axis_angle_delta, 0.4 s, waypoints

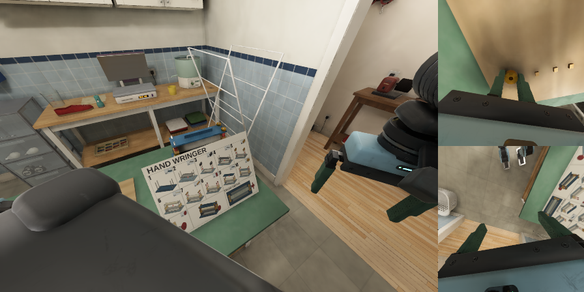R 346 -116 1193, 0 0 -100, 0 100 0, 110. L -50 831 851, -1 0 -100, -88 -47 1, 26. Base. Head 27 40. Camera 107 39 1439, 68 35 -64, 45 -89 0

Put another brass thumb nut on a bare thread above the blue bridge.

right position: 0.0 -0.1 0.0
left position: 0.0 0.0 6.9; gripper: 1.6
base: 0.0 0.0 0.0
